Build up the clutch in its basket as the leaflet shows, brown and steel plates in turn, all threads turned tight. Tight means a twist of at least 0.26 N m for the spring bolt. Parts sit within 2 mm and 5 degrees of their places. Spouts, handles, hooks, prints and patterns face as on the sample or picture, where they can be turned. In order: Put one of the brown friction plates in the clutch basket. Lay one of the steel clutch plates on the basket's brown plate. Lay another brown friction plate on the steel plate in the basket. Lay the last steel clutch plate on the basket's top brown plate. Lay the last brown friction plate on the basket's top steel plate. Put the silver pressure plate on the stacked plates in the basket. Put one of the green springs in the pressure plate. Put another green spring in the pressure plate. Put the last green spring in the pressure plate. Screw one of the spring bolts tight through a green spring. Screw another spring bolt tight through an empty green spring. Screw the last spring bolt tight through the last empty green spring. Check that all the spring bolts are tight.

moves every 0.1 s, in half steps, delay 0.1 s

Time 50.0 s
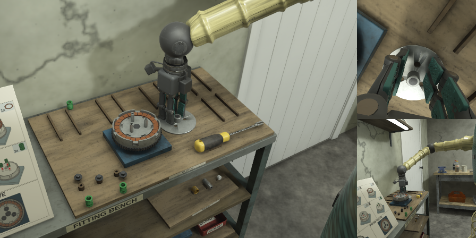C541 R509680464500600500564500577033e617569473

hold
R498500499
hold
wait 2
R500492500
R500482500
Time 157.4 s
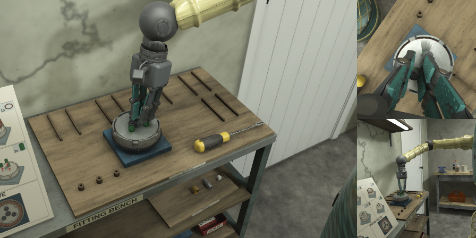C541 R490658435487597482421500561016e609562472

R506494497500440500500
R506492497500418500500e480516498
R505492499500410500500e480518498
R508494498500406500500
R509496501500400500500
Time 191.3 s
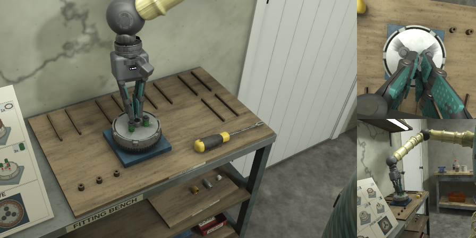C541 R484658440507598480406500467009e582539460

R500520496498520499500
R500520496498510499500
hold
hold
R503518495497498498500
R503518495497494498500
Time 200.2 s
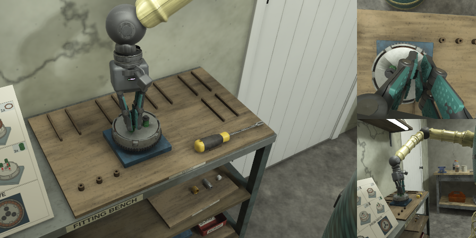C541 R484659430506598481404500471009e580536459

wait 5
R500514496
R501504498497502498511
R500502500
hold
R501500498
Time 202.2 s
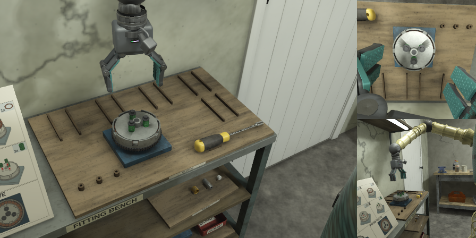C541 R485634440501600496404500472112e589516454

hold
hold
R498500499
hold
hold
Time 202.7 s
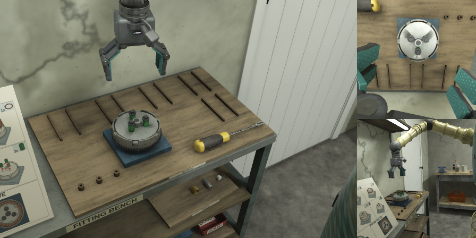C541 R485633442500600499404499472112e589515454

hold
hold
hold
hold
hold
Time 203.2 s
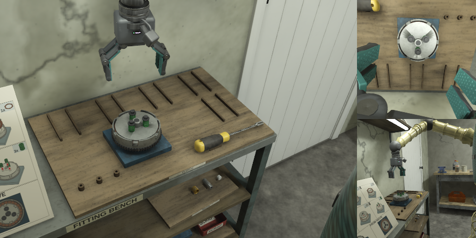C541 R485633442500600499404499472112e589515454

hold
hold
hold
hold
hold
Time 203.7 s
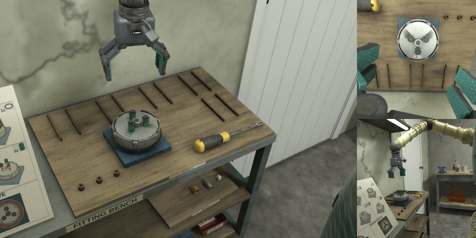C541 R485633442500600499404499472112e589515454

done
